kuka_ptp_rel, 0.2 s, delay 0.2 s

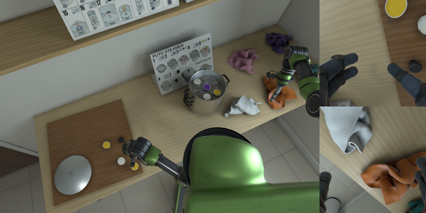R joints -4 58 21 3 -115 4, 695 -173 181, 7 1 -100, 100 0 7, 126, tips 0 -75 146, 12 74 147, -12 74 147. L joints 72 -20 126 -8 -70 -146, 198 513 144, 23 -5 -97, -17 98 -9, 45, tips 0 32 145, 12 -31 146, -12 -30 146. Torso joints 733. Base. Camera 13 306 1131, 41 13 -90, 21 -98 -5

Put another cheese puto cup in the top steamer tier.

L: PTP_REL {A1 2.46, A2 0.47, A3 -4.48, A4 0.11, A5 3.37, A6 -2.86}
L: GRIP(45.2)
